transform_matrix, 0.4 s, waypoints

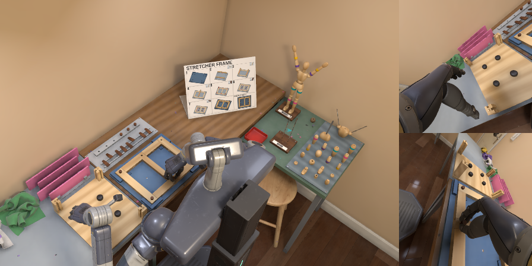R 320 -134 40, 6 1 -100, 34 94 3, 6, tips 15 35 124, 24 54 125, 6 58 125, -11 42 56, -22 42 51. L 347 321 203, 0 0 -100, -100 0 0, 96, tips 15 12 123, 21 -106 124, 4 -106 125, -13 -107 122, -28 -104 102. Base. Camera -335 659 1571, 37 -54 -76, -76 -64 9
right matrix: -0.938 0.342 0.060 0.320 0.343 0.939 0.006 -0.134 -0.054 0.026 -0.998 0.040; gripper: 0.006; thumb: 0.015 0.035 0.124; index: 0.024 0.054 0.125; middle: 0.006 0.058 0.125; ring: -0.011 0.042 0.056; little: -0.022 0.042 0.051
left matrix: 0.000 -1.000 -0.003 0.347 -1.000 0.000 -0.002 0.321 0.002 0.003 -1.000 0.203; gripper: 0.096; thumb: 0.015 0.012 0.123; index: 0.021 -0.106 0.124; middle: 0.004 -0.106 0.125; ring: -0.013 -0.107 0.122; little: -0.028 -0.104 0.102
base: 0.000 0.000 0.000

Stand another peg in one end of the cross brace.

right matrix: -0.938 0.343 0.059 0.320 0.344 0.939 0.006 -0.134 -0.053 0.026 -0.998 0.040; gripper: 0.012; thumb: 0.015 0.031 0.124; index: 0.024 0.058 0.125; middle: 0.006 0.062 0.125; ring: -0.011 0.043 0.056; little: -0.021 0.041 0.051
left matrix: 0.000 -1.000 -0.003 0.348 -1.000 0.000 -0.002 0.321 0.002 0.003 -1.000 0.203
